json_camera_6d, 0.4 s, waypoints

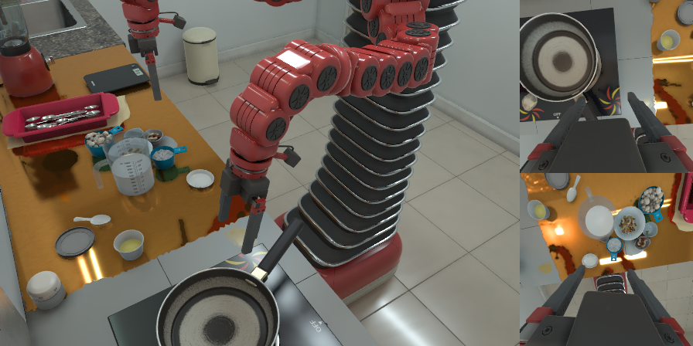R -261 -217 1048, 1 76 65, -27 -63 73, 80. L -46 105 766, -19 82 54, -52 -56 65, 80. Camera 799, 0 -75 -66
{"right": {"position": [-0.261, -0.217, 1.048], "rotation": [-0.964, 0.179, -0.197, -0.266, -0.628, 0.732], "gripper": 0.080}, "left": {"position": [-0.046, 0.105, 0.766], "rotation": [-0.831, 0.159, -0.533, -0.522, -0.556, 0.647], "gripper": 0.080}}

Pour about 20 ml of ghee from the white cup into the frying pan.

{"right": {"position": [-0.263, -0.218, 1.050], "rotation": [-0.965, 0.176, -0.197, -0.264, -0.629, 0.731], "gripper": 0.080}, "left": {"position": [-0.151, 0.088, 0.814], "rotation": [-0.784, 0.028, -0.620, -0.528, -0.555, 0.643], "gripper": 0.080}}
